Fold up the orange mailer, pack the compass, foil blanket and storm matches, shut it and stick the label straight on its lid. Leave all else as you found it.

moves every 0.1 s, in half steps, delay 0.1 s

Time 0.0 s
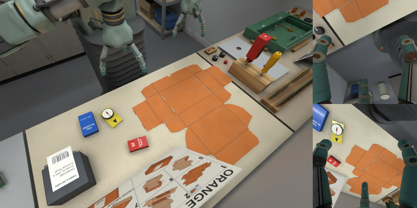C556 R471589356500600500581500559142t500418647i571541647m429541647e406547335 L538599426500600500419500442142t500582647i571459647m429459647e571560485

R498498500 L498498500
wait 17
Rt500501500i499500500m501500500 L496496501500498500500t500499500i499501500m501500500
Rt500509500i492496500m508496500 L496496501500488500500t500491500i492505500m508505500
Rt500512500i490494500m510494500 L496496501500472500500t500488500i490506500m510506500
Rt500511500i491494500m509494500 L498498500500452500500t500489500i490505500m510506500
Rt500508499i491495499m509495499 L499498502500434500500t500492500i491505500m509505500
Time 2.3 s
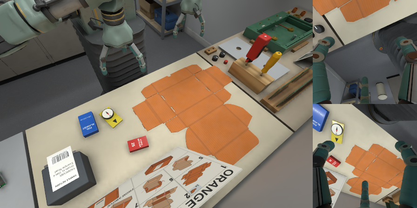C556 R471589356500600500581500559132t500426647i564537647m436537647e406547335 L538599426500600500422500437132t500574647i564463647m436463647e571560484

Rt500506500i491495500m509495500 L499498502500424500500t500494500i490505500m510506500
Rt500505500i491495500m509495500 L496498501500422500500t500495500i490506500m510506500
Rt500506500i490494500m510494500 L496498501500432498500t500495500i491506500m510505500
Rt500507500i490494500m510494500 L496496501500446498500t500493500i490506500m510506500
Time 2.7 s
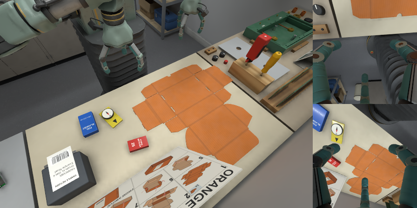C556 R471589356500600500581500559107t500436647i552530647m448530647e406547335 L538599426500600500457500410106t500564647i551470647m449470647e572562484

Rt500508500i490494500m510494500 L496498501500466500500t500492500i490506500m510506500
Rt500508500i490494499m510494499 Lt500492500i490506499m510506499
Rt500508500i490494495m510494495 L498498500t500492499i490506494m510506494
Rt500508500i490494491m510494491 Lt500491500i489506490m510506490
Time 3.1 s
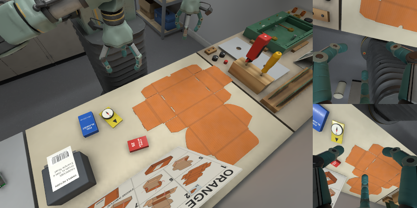C556 R471589356500600500581500559082t500445647i540523646m460523646e406547335 L538599426500600500475500403082t500555647i540477646m460477646e572563483

Rt500508500i489493487m511493487 Lt500491500i489506487m511506487
Rt500511495i490494490m510494490 Lt500488495i490506491m510506491
Rt500512491i497498494m503498494 Lt500488491i497502495m504502495
Rt500512489i497499498m503499498 Lt500489488i497502498m503502498
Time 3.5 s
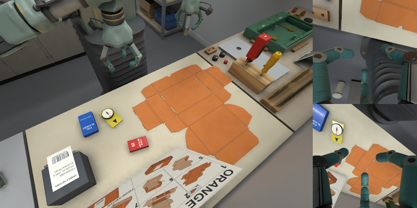C556 R471589356500600500581500559057t500455646i528516634m472516634e406547335 L538599426500600500475500403056t500545646i528484634m472484634e572563483

R495496503t500513490i498499500m502499500 L495494503t500488490
Rt500510497i494497497m506497497 Lt500490497i493504497m506504497
Rt500497503i499499500m501499500 Lt500503503i499500500m501500500
Rt500497500 Lt500502500
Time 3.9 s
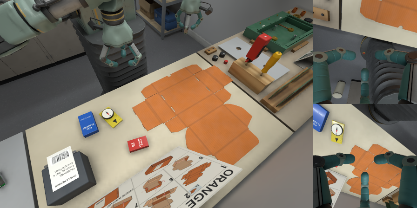C556 R471589356500600500581500559039t500472635i523513631m477513631e406547335 L538599426500600500475500403038t500528634i523487631m477487631e572563483

Rt500499497 Lt500501497
Rt500504496 Lt500496496
Rt500504498 Lt500499499i498501499m502502499
R496492501t500504498i492496496m508496496 L498492500t500494498i490506495m510506495
